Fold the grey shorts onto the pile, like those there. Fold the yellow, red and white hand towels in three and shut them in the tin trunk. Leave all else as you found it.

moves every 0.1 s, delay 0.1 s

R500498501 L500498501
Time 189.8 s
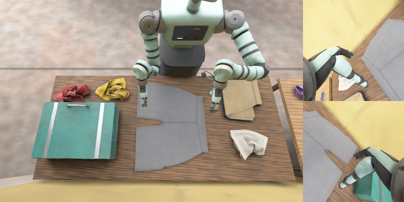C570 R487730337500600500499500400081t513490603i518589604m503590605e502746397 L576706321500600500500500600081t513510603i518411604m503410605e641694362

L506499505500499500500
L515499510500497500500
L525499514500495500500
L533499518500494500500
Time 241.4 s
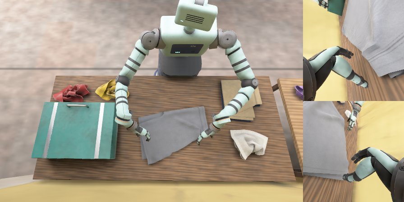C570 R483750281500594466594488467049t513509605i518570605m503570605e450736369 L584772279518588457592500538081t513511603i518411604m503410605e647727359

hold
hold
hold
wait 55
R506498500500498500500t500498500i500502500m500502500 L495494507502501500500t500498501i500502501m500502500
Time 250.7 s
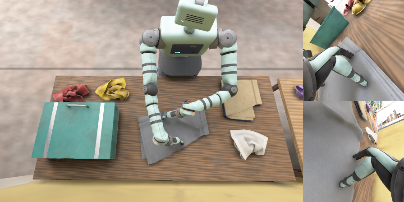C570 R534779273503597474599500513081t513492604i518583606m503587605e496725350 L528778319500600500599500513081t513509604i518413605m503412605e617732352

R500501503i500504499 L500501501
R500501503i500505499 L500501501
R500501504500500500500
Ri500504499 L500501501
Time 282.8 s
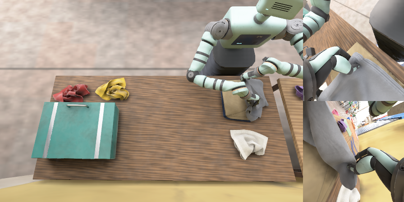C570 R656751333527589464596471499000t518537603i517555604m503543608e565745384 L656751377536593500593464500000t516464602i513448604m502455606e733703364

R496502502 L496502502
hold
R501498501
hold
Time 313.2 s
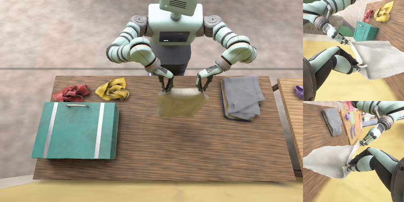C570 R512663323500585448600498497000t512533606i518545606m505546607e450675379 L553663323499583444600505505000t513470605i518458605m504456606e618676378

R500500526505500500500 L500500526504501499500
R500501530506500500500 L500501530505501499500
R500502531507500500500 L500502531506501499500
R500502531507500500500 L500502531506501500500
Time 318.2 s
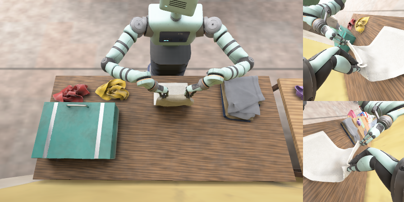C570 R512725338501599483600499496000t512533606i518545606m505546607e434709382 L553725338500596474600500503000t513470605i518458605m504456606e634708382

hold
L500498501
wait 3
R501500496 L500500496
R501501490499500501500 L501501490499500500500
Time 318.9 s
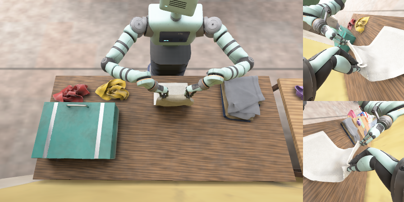C570 R512725337501599483600499496000t512533606i518545606m505546607e434709382 L553725337500596474600500503000t513470605i518458605m504456606e633709382

R501503484 L501503484498500501500
R501505481498500500500 L501505481498500501500
R501506480 L501506481498499500500
R500506481 L500506482497499500500
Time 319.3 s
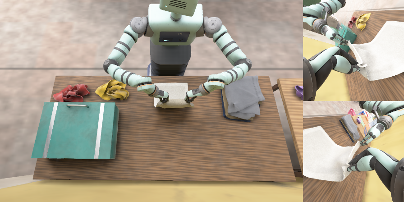C570 R513728329500598481600499496000t512533606i518545606m505546607e438710380 L553727328500596472600501503000t513470605i518458605m504456606e630711380

R500506483498501501500 L500507483497500500500
R501507483 L501508483497500500500
R500508483498500500500 L501509483
R500510483 L500509483498500500500
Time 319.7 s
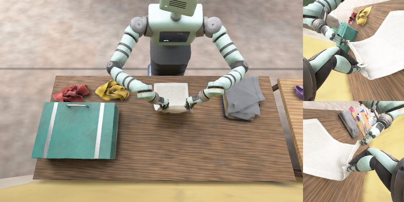C570 R513731320499598479600500496000t512533606i518545606m505546607e443712378 L553732320499595469600502503000t513470605i518457605m504456606e627714379

R500511482498500500500 L500511483498500500500
R500512482 L500512482
R500514483 L500513482498500500500
R500515483 L500514483
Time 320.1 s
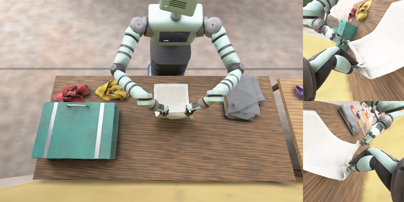C570 R513738312500598478600499496000t512533606i518545606m505546607e448715376 L553738311499594467600502502000t513470605i518457605m504456606e622717377

R500515485498500500500 L500515485
R500515487 L500515487498499500500
R500514491498501500500 L499515491
R500514495 L500515495
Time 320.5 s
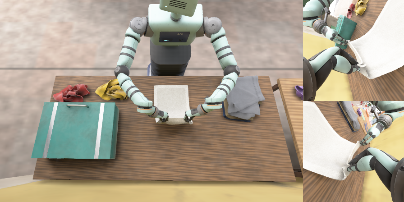C570 R513744306500597477600499496000t512533606i518545606m505546607e452717375 L553744305499594465600502503000t513470605i518457605m504456606e619720376

R500514502498500500500 L500514502498500500500
R500513508 L500513509497500500500
R500513515497500500500 L500513515
R499513520 L500513520498500500500
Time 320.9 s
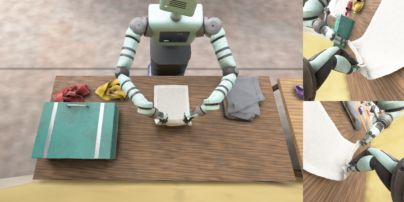C570 R513752308499596474600499496000t512533606i518545606m505546607e450723377 L553752308499593463600502503000t513470605i518457605m504456606e620726378

R499512520498500500500 L500512520498500500500
R500512519 L500512519498500500500
R500512519499500500500 L499512518
R500512518499500500500 L500512518499500500500
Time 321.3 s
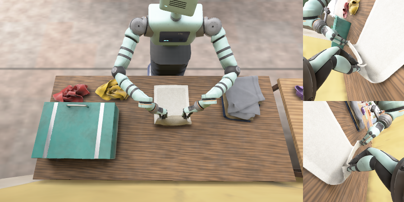C570 R513758316499596471600499496000t512533606i518545606m505546607e443729382 L553758316499592460600502503000t513470605i518457605m504456606e626731383

R499512518499500500500 L500512519
R500513519499500500500 L500512519499500500500
R500512518499500500500 L500512518498500500500
R500512517498499500500 L500512517
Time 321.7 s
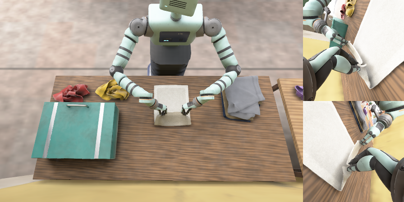C570 R513764323499595469600499495000t512533606i518545606m505546607e439734386 L553764323499591458600502503000t513470605i518457605m504456606e630736388

R500513517 L500513517499500500500e503514511
R500513517499500500500 L500513517
R500512516 L500512517499500500500
R499511515499500500500 L500512515499500500500
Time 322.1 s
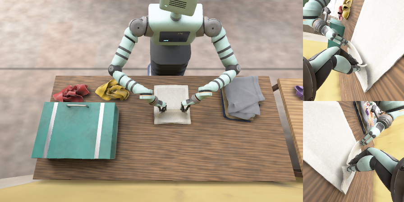C570 R513770330499594467600499496000t512533606i518545606m505546607e436738391 L553770330499590456600502503000t513470605i518457605m504456606e633741393

R499509512499500500500 L499509512499500500500
R500506508499500500500 L499506509
R500502505
hold
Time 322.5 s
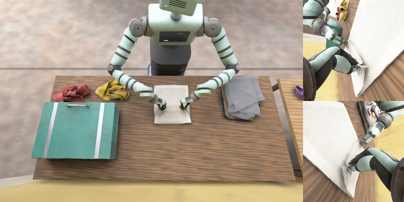C570 R513774334499594466600499496000t512533606i518545606m505546607e434740393 L553774334499589455600502503000t513470605i518457605m504456606e634743395

R500499501 L500498501
L500498501499500500500
hold
hold
R501500506 L501501506501500500500
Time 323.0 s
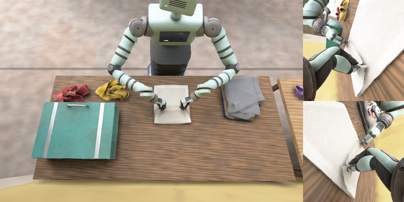C570 R513774334499594466600499496000t512533606i518545606m505546607e434741394 L553774334499589455600502503000t513470605i518457605m504456606e634743396

R501502511 L501503511502500499500
R501503513 L501504512502500499500
R500504513 L501504512502501500500
R500506512 L500505512
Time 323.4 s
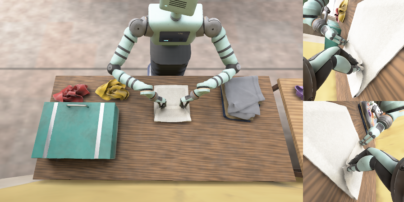C570 R513776339499594466600499496000t512533606i518545606m505546607e432742396 L553776339500591457600502502000t513470605i518457605m504456606e635744398

R500506511 L500505510
L500503507
hold
R500499501
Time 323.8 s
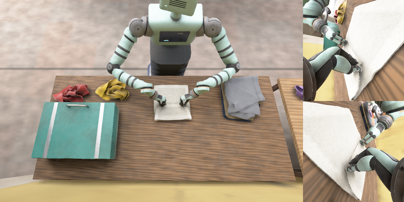C570 R513778341499594466600499496000t512533606i518545606m505546607e432743398 L553778341499591458600502502000t513470605i518458605m504456606e636745399

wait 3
R499499501t505536482i498479489m499487493 L501499500t504467483i498519490m500510494
R498499501t502516493i499495496m499499496 L502499500t502486494i500503497m499498498
R497499501t501490499i500515500m500515499 L502499501t500509499i500485500m499486499
R497499501t501481498i500519499m501519499 L502499501t500518500i500481501m498482500
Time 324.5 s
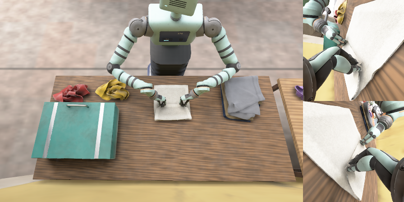C570 R512778341500594466600499496002t512533606i518547606m502548606e431743398 L554778341499591458600502502002t513469605i518455606m505454605e637745399

R498498501t501476498i500520499m501518499 L503499501t500521499i499478499m499483500
R498498501t500483499i500516498m501509499 Lt500514500i499481498m500488500
R498499501t500493500i500511499 L502499501t500505500i499486498m500495500
R498499501i500503500m500500501 L502499501i500491498
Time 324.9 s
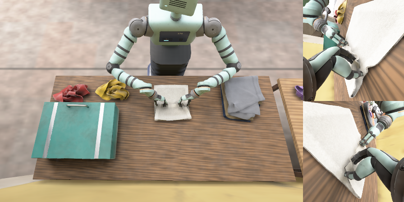C570 R511778341499594466600499496042t513513604i518568604m504566605e430743398 L555778341499591458600502502041t513487604i517433604m503435605e637745400

R498498501t500501500i500497501 L502498501t500499500i500496499
R498498501t500501500i500495501 L503498501i501502501
R497499501m500499500 Li501506502
L502499501i501507502
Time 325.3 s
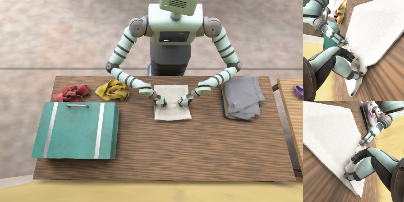C570 R510778341499594466600499496041t513513604i518567605m503566606e430743399 L556778341499591458600502502043t513487604i517428604m504435605e638745400

R498499501i500498500 L502499501i500505501
R497498501 L503499501i500503500
R497498501 Li500503500
L502498501
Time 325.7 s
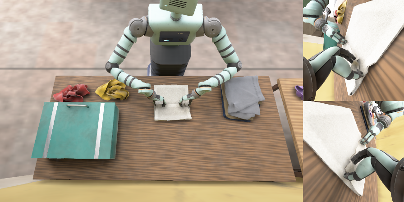C570 R509778341499594466600499496040t513513604i517566605m504566605e429743399 L557778341499591458600502502040t513487604i518434605m504435605e639744401

R499499501
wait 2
L500499501
hold
Ri501499500
hold
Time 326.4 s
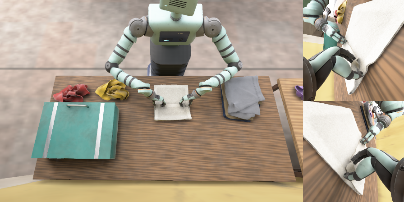C570 R509778341499594466600499496040t513513604i518565605m504565605e429743400 L557778341499591458600502502039t513487604i517435605m504435605e639744401

hold
Ri500499500
Li499500500
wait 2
R500489501 L500490501
R500480501e500494495 L500481501i501500500
R500478501 L500477501500500499500
R500479502i500501500 L500478502
